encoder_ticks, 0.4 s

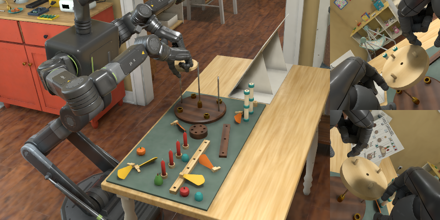R joints 108 36 -82 114 86 -49 24, 447 32 256, 11 25 -96, 46 84 27, 12, tips 15 27 125, 15 65 125, 6 43 74, -10 40 66, -22 39 60. L joints 129 44 -89 144 75 -100 106, 371 139 257, 21 2 -98, -96 -15 -21, 13, tips 15 -27 124, 15 -66 125, 6 -44 74, -10 -40 66, -21 -39 60. Torso joints 212. Base. Camera 1084 -1247 955, -42 74 -52, 89 45 -8
3280,2457,1111,3342,3029,1488,2322,12,15,27,125,15,65,125,6,43,74,-10,40,66,-22,39,60,3518,2549,1039,3689,2906,913,3254,13,15,-27,124,15,-66,125,6,-44,74,-10,-40,66,-21,-39,60,212,0,0,2048

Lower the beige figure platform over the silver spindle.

3284,2357,1106,3247,3037,1467,2317,15,15,27,124,16,71,126,6,43,74,-10,40,67,-21,38,60,3486,2677,1038,3668,2873,978,3126,15,15,-27,124,16,-72,127,6,-44,74,-10,-40,66,-21,-39,59,212,0,0,2048
